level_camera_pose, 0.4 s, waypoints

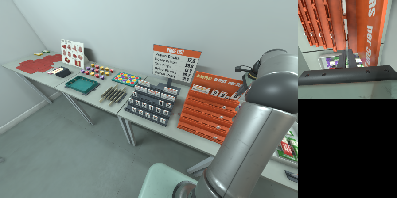R 554 419 444, 4 100 7, 41 -8 91, 5. Base. Camera 684, 0 73 68, 100 0 0
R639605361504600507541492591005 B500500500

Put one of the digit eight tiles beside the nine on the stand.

R639610361504600507541492591000
